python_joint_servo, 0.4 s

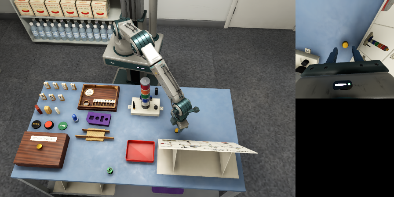R joints -33 56 17 70 -16 57 -75, 533 431 59, -1 0 -100, 80 59 -1, 46. Torso joints 469. Base. Camera 1119 402 1234, -52 -12 -84, -23 97 0
arm.servo_j([-0.569, 0.971, 0.302, 1.220, -0.280, 0.998, -1.308])
arm.gripper.move(0.046)
torso.move(0.469)
base.move(0.000, 0.000, 0.000)

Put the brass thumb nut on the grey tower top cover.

arm.servo_j([-0.580, 0.980, 0.296, 1.209, -0.293, 0.997, -1.313])
base.move(0.000, 0.000, -0.001)
